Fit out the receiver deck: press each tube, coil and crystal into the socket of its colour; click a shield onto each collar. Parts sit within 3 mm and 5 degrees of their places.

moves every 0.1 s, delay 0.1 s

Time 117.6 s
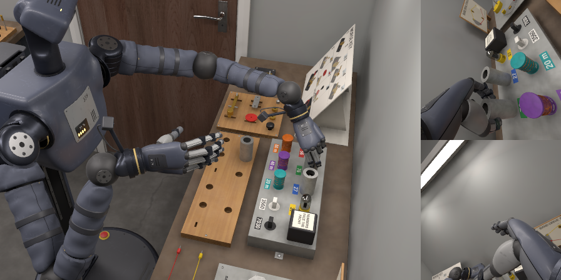C542 R490669447562514577577471443096t515488623i521606624m504606625r487607622l472604602e409740397 L576749510538592507481500598038t516481624i524429625m506429625r490457556l478458551e493707577

Lt501484497i499507499m500508498
L500501500t500495499i500503499m500503499
Lt500501500i500499500m500499500
Lt500502500i500498500m500498500
L500498500t500503500i500497500m500497500
L500490500t500504500i500496500m500496500
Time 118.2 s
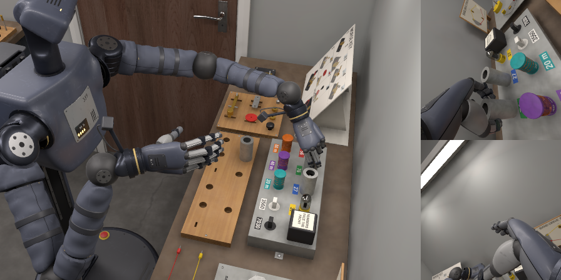C542 R490669447562514577577471443096t515488623i521606624m504606625r487607622l472604602e409740397 L576749510538592507481500598042t516483624i524427625m506426625r490457556l478458551e493707577

L500480501t500505500i500493500m500494500r500502504l500502504
L500477502t500502500m500495500l500501503
L500480502i500497500r500502507l501502506
L500489502
L500496501r500500504l500500503
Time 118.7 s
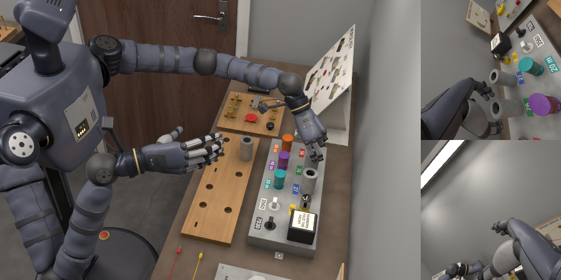C542 R490669447562514577577471443096t515488623i521606624m504606625r487607622l472604602e409740397 L576740510538592507481500598052t516487624i524420625m506420625r490459562l478461556e493703578

Lr500500502l500500502
Lt499500500r500500502l500500502
L500500500500499501500t499495500i500504500m500504500r500500502
L501500500499495505500t500488500i500512500m500512500
L502499500497491508500t500488500i500512500m500512500
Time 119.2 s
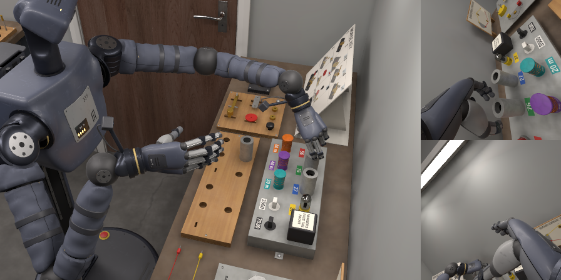C542 R490669447562514577577471443096t515488623i521606624m504606625r487607622l472604602e409740397 L576740511535593508478500598043t515483624i524424626m506424625r490459566l478461559e494703577

L502499499496489510500t500489500i500512500m500512500
L501500500497489511500t500497500i500506500m500505500
L502500500497489511500t500497500i500504500m500504500
L502500500497489510500t500500499m500501500
L502501501497489510500t500494499i499504499m500503499r500500499l501500499
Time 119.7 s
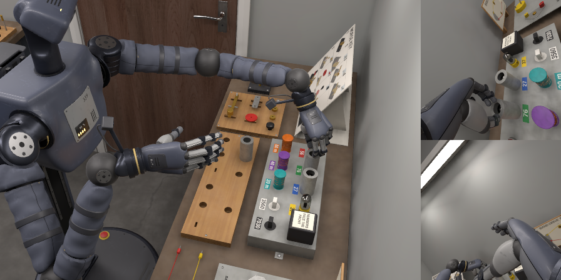C542 R490669447562514577577471443096t515488623i521606624m504606625r487607622l472604602e409740397 L577740511515599507458500591022t515473624i524436626m506436625r490459566l478461559e496701571

L502501500496489510500t500497500i499500500m501500500r500501500l501500500
L502501501496488511500t500495499i500502499m500503499
L501502500497489510500t500500501i501498500m500499500r500500501
L501507500498494506500
L500512500
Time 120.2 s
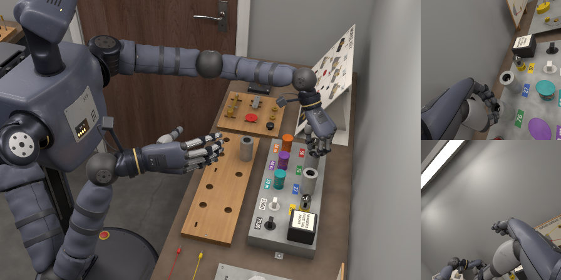C542 R490669447562514577577471443096t515488623i521606624m504606625r487607622l472604602e409740397 L577741510497600501443497582017t515470624i524437625m506437624r490460566l479461559e497699566

L500517501501500500500t500501500m500499501
L500523501i500498501m500498501
L501526501
L501529502i500497502m500497502
L501530502i500496502
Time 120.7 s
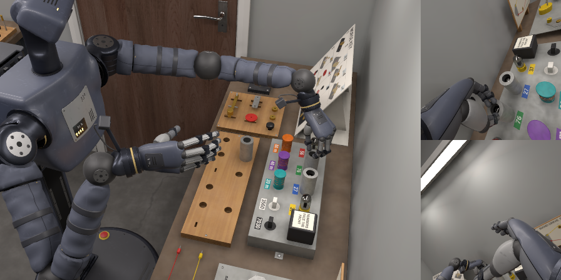C542 R488669447562514577577471443096t515488623i521606624m504606625r487607622l472604602e409740397 L577742510498600501442499582018t514471624i523439624m506438624r490460566l479461559e496700565

hold
Li501495502m501496502
Lt502499501i501494502m501495502
L502528503t502504501i501488502m501490502
L502520503t503514501i501477501m501479502e499502502
L502510502t503526500i501465499m501468500
L502501501t503529499i501461498m500465499
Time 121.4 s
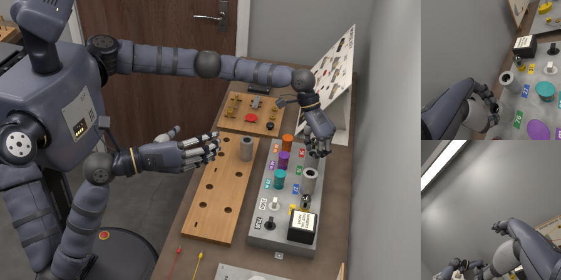C542 R489669447562514577577471443096t515488623i521606624m504606625r487607622l472604602e409740397 L576742511497600501442497582042t516483625i523428625m507425625r490460566l479461559e496699566

L500493500t499513499i501468497m500473498
L491484503501503498500t498501500i500500501m499500500
L479486509501506495500i500512502m500510501
L467493516501509493500i500513502m500512502
L460499521502512491500i500507501
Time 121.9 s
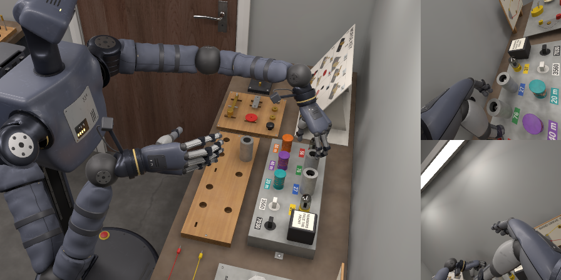C542 R489669447562514577577471443096t515488623i521606624m504606625r487607622l472604602e409740397 L569737514503600503449499586069t515494625i524411625m507410625r490460566l479461559e494701579

L454502523503514490500e477507558
L449501523503515490500i500501500e473501557
L447500523503515489500
L447501524503515489500
L450502524503515490500
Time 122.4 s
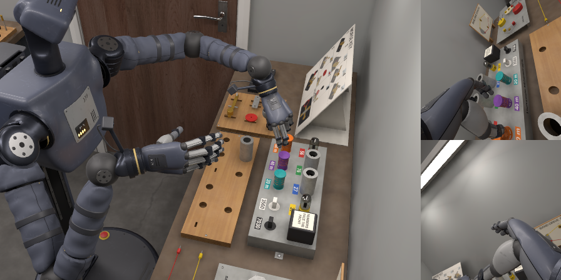C542 R490669447562514577577471443096t515488623i521606624m504606625r487607622l472604602e409740397 L543737526525597506473501596066t515494625i524413625m507413625r490460566l479461559e478702609

L453505522503514491500
L463507517502511492500
L475509511501508495500
L487507506501504498500
L496504502
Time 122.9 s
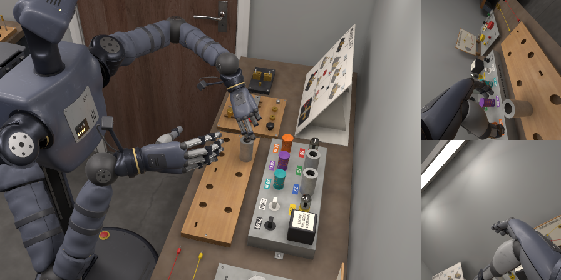C542 R489669447562514577577471443096t515488623i521606624m504606625r487607622l472604602e409740397 L527741534538592504491500600066t515494625i524413625m507413625r490460566l479461559e465698622

hold
hold
L499512500t500499500i500503500m500503500
L499524500t500496500i500505500m500505500
L500530500i500505500m500505500
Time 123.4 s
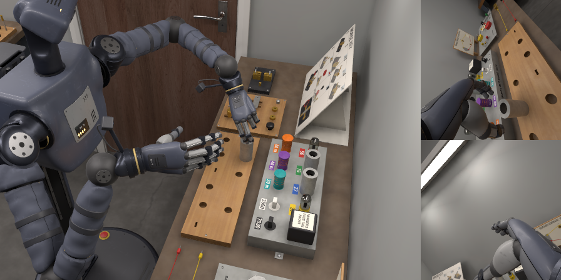C542 R489669447562514577577471443096t515488623i521606624m504606625r487607622l472604602e409740397 L527746534538592504491500600062t515493625i524416625m507415626r490460566l479461559e465699622

L500529500t500496500i500505500m500505500
L500523500t500496500i500505500m500505500
L500515500i500505500m500505500
L499507500t500496500i500505500m500505500
Lt500496500i500505500m500506500
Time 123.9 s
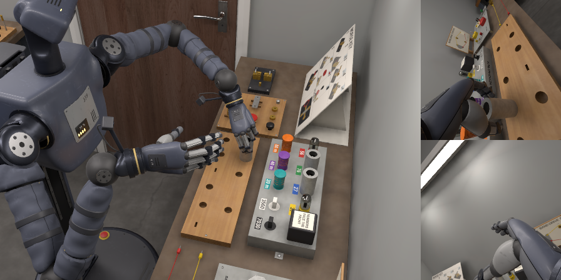C542 R490669447562514577577471443096t515488623i521606624m504606625r487607622l472604602e409740397 L527756534538592504491500600049t515487625i524423625m507423626r490460566l479461559e464702622

Lt500496500i500505500m500506500
Lt500495500i500505500m500506500
Lt500495500i500505500m500506500
Lt500499500i499500500m500501500
Lt500492498i499503499m500504498r500500499l500500499
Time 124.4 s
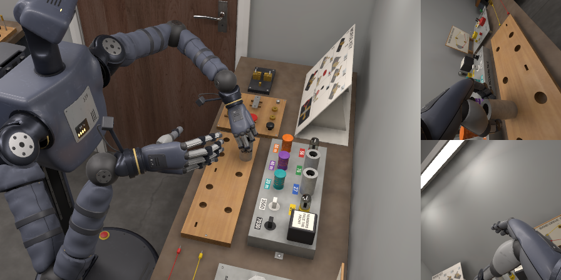C542 R490669447562514577577471443096t515488623i521606624m504606625r487607622l472604602e409740397 L526756534538592504491500600040t515484625i524429626m507429626r490460566l479461559e464702622

Lt501483497i499506499m499507497r500500497l500500497
L500498500t501478495i499510498m499510496
L500489500t501480496r500500497
L501477500t501479496i499511498m500511497r500500497l501499498
L503464500r500500497l501499498
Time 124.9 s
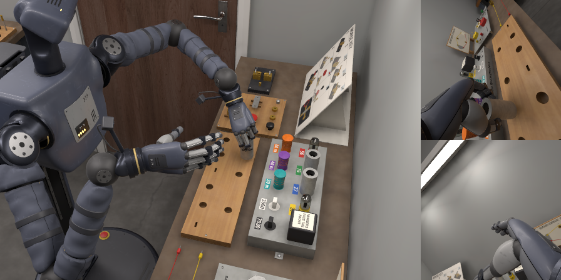C542 R490669447562514577577471443096t515488623i521606624m504606625r487607622l472604602e409740397 L527752534538592504491500600038t515482624i523429625m506430625r490460562l479460556e464701622

L508456499r500500497l501499498e506487498
L517456498500500501500r500500497l500500498e512491492
L528460498500499501500
L538471497500498501500m500511496r500499497l500500498
L546481496500497502500
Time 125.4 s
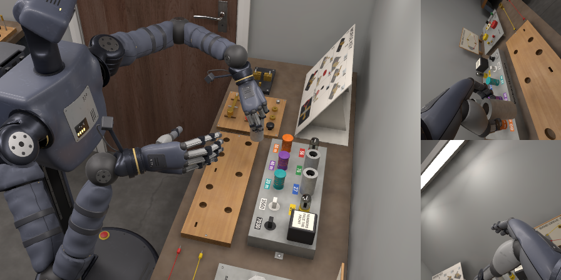C542 R490669447562514577577471443096t515488623i521606624m504606625r487607622l472604602e409740397 L538731534537593504489500599038t515482624i524429626m506430626r491460558l479460553e472698616

L549491496500497502500
L550496496500497501500r499499499l500499499
L551499496500497501500
L551500496500497501500e524496463
L549500496500497500500r500498499l500499499
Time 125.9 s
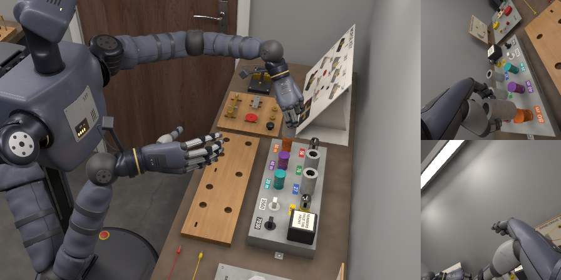C542 R490669447562514577577471443096t515488623i521606624m504606625r487607622l472604602e409740397 L565728532532594505484500599038t515482624i524429626m506430625r490458557l478459551e486699598

L546500497500497500500
L535501498
L524500498500498500500
L512499500
L504499501
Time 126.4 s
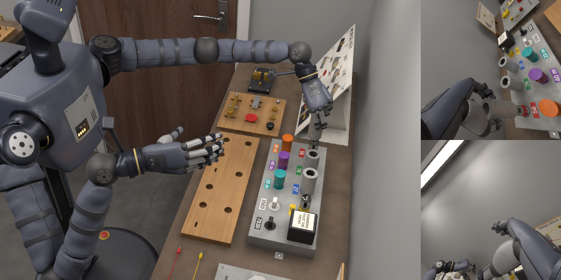C542 R490669447562514577577471443096t515488623i521606624m504606625r487607622l472604602e409740397 L582728530531595506481500598038t515482624i524429626m506430625r490457556l478458551e494696581

hold
hold
L500504499500500499500
L500509498
L500519498
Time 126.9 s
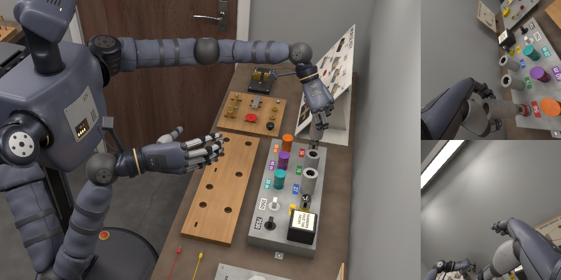C542 R490669447562514577577471443096t515488623i521606624m504606625r487607622l472604602e409740397 L582730530532595506481500598038t515482624i524429626m506430625r490457556l478458551e494697581

L500528499
L499533500
L500530501
L500521500
L500513500
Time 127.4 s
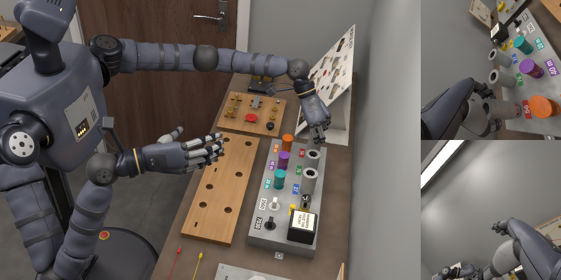C542 R490669447562514577577471443096t515488623i521606624m504606625r487607622l472604602e409740397 L582745530532595506481500598038t515482624i524429626m506430625r490457556l478458551e493704581

L499511500
L499511500t500479495
L500507500
hold
hold
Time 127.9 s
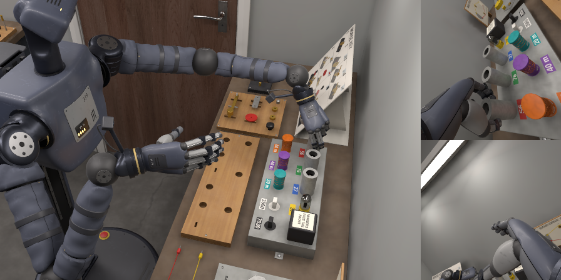C542 R490669447562514577577471443096t515488623i521606624m504606625r487607622l472604602e409740397 L582749530532595506481500598037t514482624i524429626m506430625r490457556l478458551e492706581

hold
L500500500t500489499i500505499m500505499
L500501500t501500500i500500501m500501500
L500500500t500501500i500498500m500499500
L500498500t500502500i500497500m500497500
L500490500t500503500i500496500m500496500
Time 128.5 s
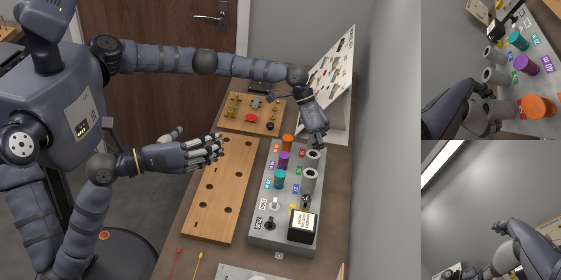C542 R490669447562514577577471443096t515488623i521606624m504606625r487607622l472604602e409740397 L582749530532595506481500598042t515484624i524427626m506428626r490457556l478458551e492706580

L499481501t500506500i500492500m500491500r500501502l500501501
L499478503t500505500r500504504l501503503e501487506
L499480504t500501500m500495499r500501505l500501504
L500488503t500498500r500501503l500501503
Lr500499505l500501506
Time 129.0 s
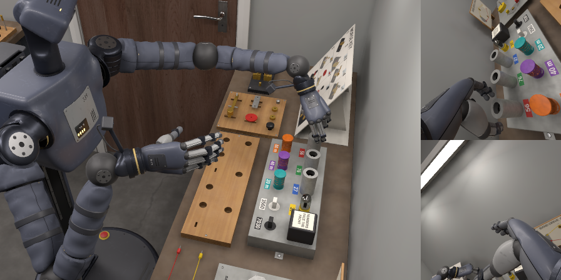C542 R490669447562514577577471443096t515488623i521606624m504606625r487607622l472604602e409740397 L582740531532594506481500598054t515488624i524419626m506419625r490459560l478460554e493701583

hold
hold
L500499499499495503500t500496500i500505499m500504500r500501503
L500499499498489506500t500488500i500512499m500512500r500501502
L501500499498487508500t500488500i500512500
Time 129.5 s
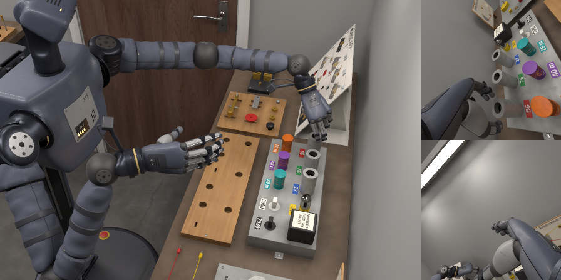C542 R490669447562514577577471443096t515488623i521606624m504606625r487607622l472604602e409740397 L582740531527596507473500596044t515483625i524425625m506424625r490460566l478461559e493700582

L502500500498487508500t500489500i500512500m500512500
L502500500497487507500t500499500i500501500m500501500l501500500
L501501500497487507500t501492498i499504499m500504499r500500498l501500499
L501501500498487507500t500498500i500501500m500501500r499500500l501500500
L501500500498487507500t501493498i499505499m500504499r500500499l500500499
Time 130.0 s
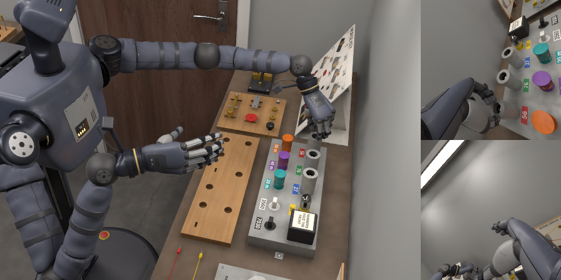C542 R490669447562514577577471443096t515488623i521606624m504606625r487607622l472604602e409740397 L582740531511599507450499587022t515471624i523435625m506434625r490460565l479461559e494699579

L501501500498487508500t500500501i500501501m500502501r500500501l500500501
L501503501498488507500t500496500i500502500m500502500
L501507500498493504500t501490498i500505499m500505499r500500498l500499498
L500512501t500501500i501500500m500500501r500500501l500499500
L500518502m500499501r500500501l500500501
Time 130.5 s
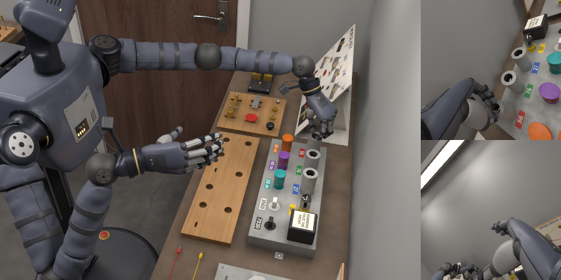C542 R489669447562514577577471443096t515488623i521606624m504606625r487607622l472604602e409740397 L582741530502600504437498578010t516464623i523440624m506439624r490460565l478460558e495699576

L500523503502500501500i500495502l500500501
L500526504m500497501
L500529504t499506502i501494502
Lt500507502i501493502m500496501l501500500
Li502492502
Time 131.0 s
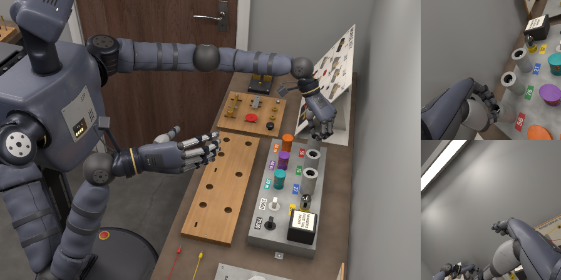C542 R488669447562514577577471443096t515488623i521606624m504606625r487607622l472604602e409740397 L582742530503600503436500577012t515466623i523440624m506437624r490460566l479461559e495699575

Lt500509503i502492503m500496502
Lt500510503i502491503
L500528504t500516503i502485503m500491502
L500520504t500528502i502474502m500480501
L501510504t501541499i502461499m500469499
L501501503t501549496i502452496m500463497
L502493499t500517498i501452495m500480499
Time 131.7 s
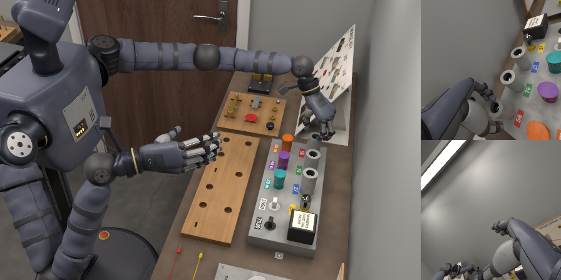C542 R489669447562514577577471443096t515488623i521606624m504606625r487607622l472604602e409740397 L582742532500600505437497577081t516503624i525406625m506408624r490460566l479461559e495699576

L501480498t500497501i499493499m500499501
L495471499500501499500t500488502i499514503m500508502
L485467500501503497500i499519504m500508501e496487521
L476467500502505495500t499496500e492491532
L465476499502508494500e486499540
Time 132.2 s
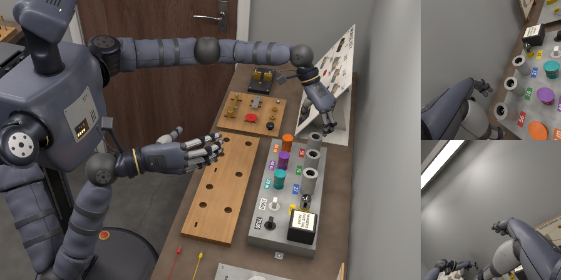C542 R489669447562514577577471443096t515488623i521606624m504606625r487607622l472604602e409740397 L577728531505600507440498580075t516498624i524407625m506409625r490460566l479461559e493694584

L455487497503511492500
L449496497504512492500
L447499497503512492500
L447501497503512491500
L449501497503512491500
